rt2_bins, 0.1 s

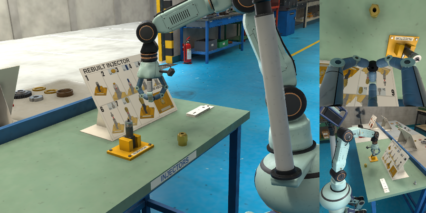R 380 216 998, -1 -1 -100, 45 89 -1, 20, tips 0 -18 131, 16 8 131, -16 9 132. Base. Camera -399 1185 1382, 58 -75 -31, -80 -60 -4

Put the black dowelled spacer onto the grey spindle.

0 128 144 129 128 129 159 245 128 128 128 128 128 128 128 128 128 128 128 128
